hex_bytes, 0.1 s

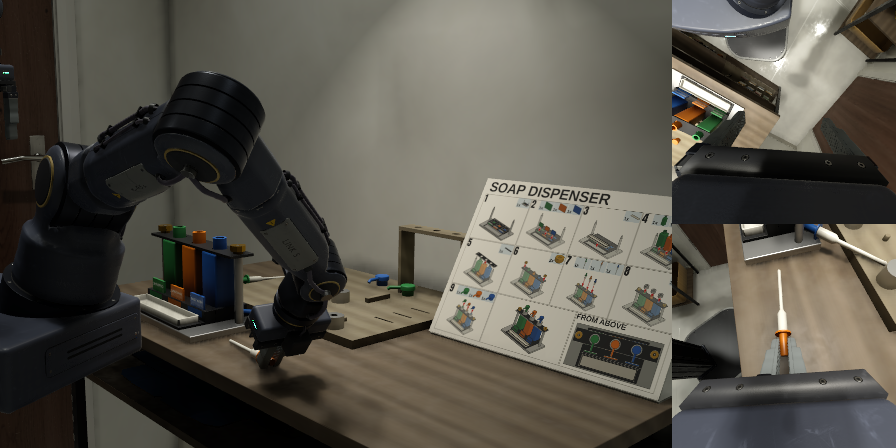R -99 394 1146, -34 75 57, 86 0 51, 11. L -641 68 1443, 0 100 0, -93 0 37, 110. Base. Camera 1192, 0 16 99, 100 0 0

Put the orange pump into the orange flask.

82C8017E38038087DFEF3800800800800800800000800800800
